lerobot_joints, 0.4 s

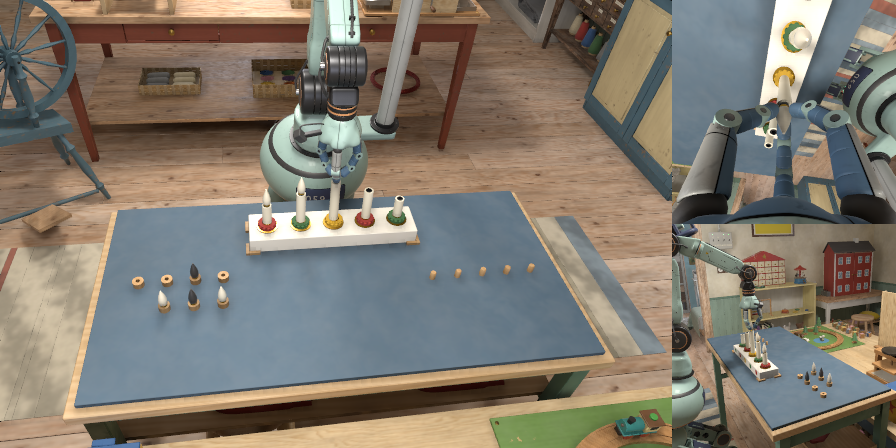R joints 3 -15 122 1 62 -167, 300 -13 203, 0 0 -100, -96 28 0, 14, tips 0 -15 146, 13 8 146, -12 7 146. Torso joints 162. Base. Camera 1191 -202 913, -71 16 -69, 16 99 6
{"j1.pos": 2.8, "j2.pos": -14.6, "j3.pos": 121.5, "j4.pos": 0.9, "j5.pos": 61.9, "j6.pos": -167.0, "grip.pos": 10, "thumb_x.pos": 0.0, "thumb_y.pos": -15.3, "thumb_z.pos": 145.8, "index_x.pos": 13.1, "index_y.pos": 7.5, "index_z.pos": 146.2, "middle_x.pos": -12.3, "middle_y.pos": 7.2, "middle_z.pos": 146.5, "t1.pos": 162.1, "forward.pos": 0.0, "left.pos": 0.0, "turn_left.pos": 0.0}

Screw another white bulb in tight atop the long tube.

{"j1.pos": 2.7, "j2.pos": -14.8, "j3.pos": 121.6, "j4.pos": 0.7, "j5.pos": 61.8, "j6.pos": -120.5, "grip.pos": 0, "thumb_x.pos": 0.0, "thumb_y.pos": -7.2, "thumb_z.pos": 141.8, "index_x.pos": 1.6, "index_y.pos": 0.9, "index_z.pos": 139.7, "middle_x.pos": -0.9, "middle_y.pos": 0.1, "middle_z.pos": 140.1, "t1.pos": 162.2, "forward.pos": 0.0, "left.pos": 0.0, "turn_left.pos": 0.0}
